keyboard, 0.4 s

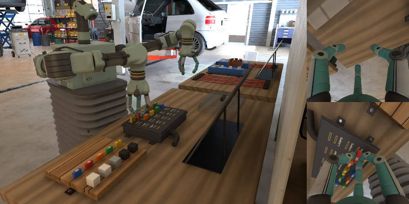R -63 377 896, 0 100 0, -87 0 50, 2, tips 0 -13 144, 7 5 144, -2 5 145. L 188 293 1321, 0 100 0, -49 0 -87, 71, tips 0 43 146, 37 -22 146, -37 -22 146. Base. Camera 1334, 0 34 94, 100 1 0

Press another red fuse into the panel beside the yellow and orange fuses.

R> f4 z46
